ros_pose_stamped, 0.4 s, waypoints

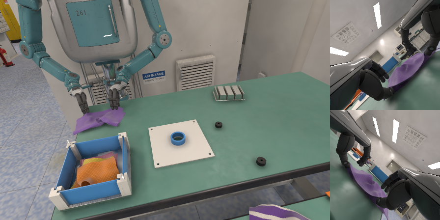R 339 -105 34, 60 20 -77, 73 25 64, 26, tips 15 26 124, 21 67 126, 4 67 125. L 344 31 31, 63 -12 -77, -75 14 -64, 27, tips 15 -26 124, 21 -67 125, 4 -67 125. Base. Camera 1102 175 503, -81 10 -57, 18 98 -8
right_pose: {position: {x: 0.3390, y: -0.1048, z: 0.0338}, orientation: {x: 0.549, y: 0.764, z: 0.276, w: 0.198}}
right_gripper: {position: 0.0262}
right_thumb: {thumb_x: 0.0151, thumb_y: 0.0260, thumb_z: 0.1244}
right_index: {index_x: 0.0208, index_y: 0.0673, index_z: 0.1255}
right_middle: {middle_x: 0.0043, middle_y: 0.0671, middle_z: 0.1251}
left_pose: {position: {x: 0.3436, y: 0.0313, z: 0.0312}, orientation: {x: -0.601, y: 0.723, z: -0.263, w: 0.218}}
left_gripper: {position: 0.0266}
left_thumb: {thumb_x: 0.0150, thumb_y: -0.0256, thumb_z: 0.1241}
left_index: {index_x: 0.0210, index_y: -0.0672, index_z: 0.1252}
left_middle: {middle_x: 0.0040, middle_y: -0.0673, middle_z: 0.1250}
base: {forward: 0.0000, left: 0.0000, turn_left: 0.000}

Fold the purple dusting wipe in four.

right_pose: {position: {x: 0.3203, y: -0.1115, z: 0.0415}, orientation: {x: 0.549, y: 0.764, z: 0.276, w: 0.198}}
right_gripper: {position: 0.0261}
right_thumb: {thumb_x: 0.0151, thumb_y: 0.0261, thumb_z: 0.1244}
right_index: {index_x: 0.0208, index_y: 0.0672, index_z: 0.1255}
right_middle: {middle_x: 0.0040, middle_y: 0.0679, middle_z: 0.1246}
left_pose: {position: {x: 0.3247, y: 0.0354, z: 0.0391}, orientation: {x: -0.600, y: 0.723, z: -0.263, w: 0.219}}
left_gripper: {position: 0.0261}
left_thumb: {thumb_x: 0.0149, thumb_y: -0.0258, thumb_z: 0.1249}
left_index: {index_x: 0.0211, index_y: -0.0671, index_z: 0.1252}
left_middle: {middle_x: 0.0039, middle_y: -0.0679, middle_z: 0.1253}
